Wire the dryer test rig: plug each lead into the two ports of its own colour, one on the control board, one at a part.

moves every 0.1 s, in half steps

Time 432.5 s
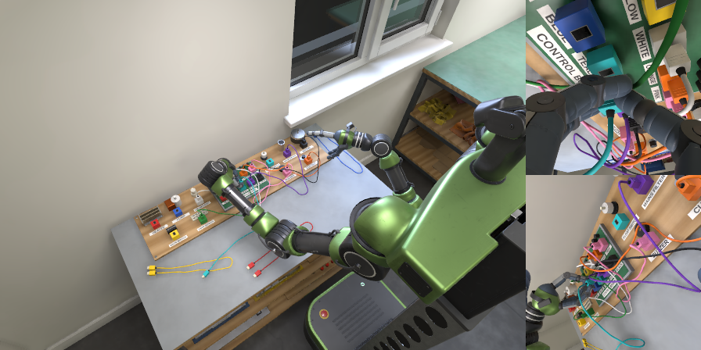C553 R554745471431563536564576490126t500425646i512574646m488574646e649775397 L469780453539590519486486598000t500509643i512505641m488485648e514752371

hold
L502498499
L502498495
L502498486
L501500473
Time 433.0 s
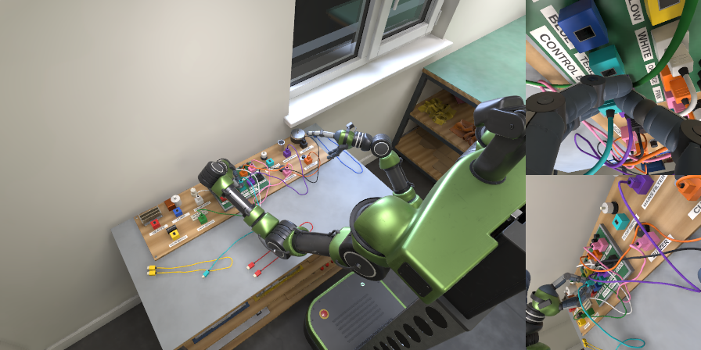C553 R554745471431563536564576490126t500425646i512574646m488574646e649775397 L469780452539590519485486598000t500509643i512505641m488485648e514752371

L499502465
L499504465
L500506471
L500504480
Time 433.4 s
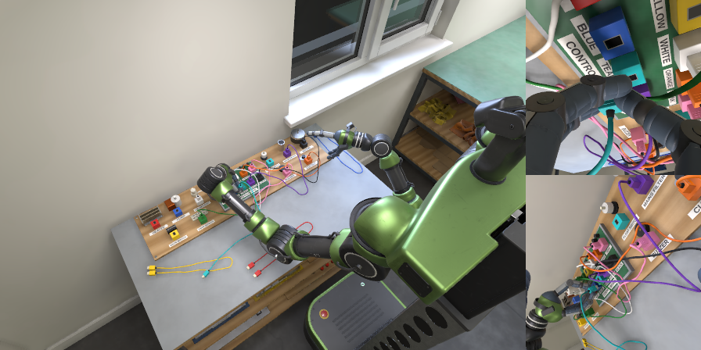C553 R554744471431563536564576490126t500425646i512574646m488574646e649775397 L469781447539590519485486598000t500509643i512505641m488485648e515755367

L501502488
hold
hold
hold
L509498505
